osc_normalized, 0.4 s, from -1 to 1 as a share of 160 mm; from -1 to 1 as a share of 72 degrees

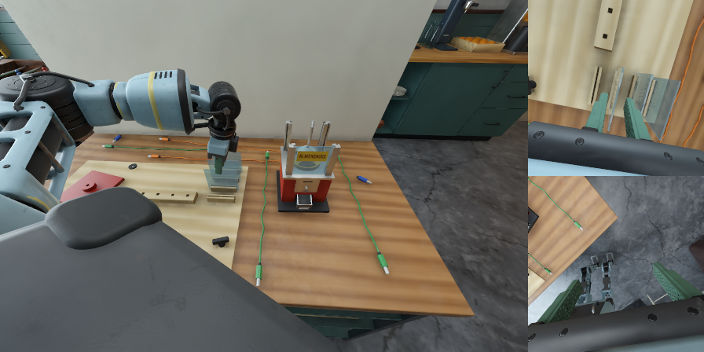R 378 -281 406, -1 1 -100, 0 -100 -1, 110. L 453 391 122, -10 18 -98, 87 49 0, 26. Base. Head 32 45. Camera 154 43 520, 60 37 -71, 53 -85 0

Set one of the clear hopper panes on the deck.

[0.000, 0.000, 0.000, 0.000, 0.000, 0.000, -1.00, 0.003, -0.005, -0.187, 0.000, 0.000, 0.000, 0.52, 0.000, 0.000, 0.000, 0.000, 0.000]
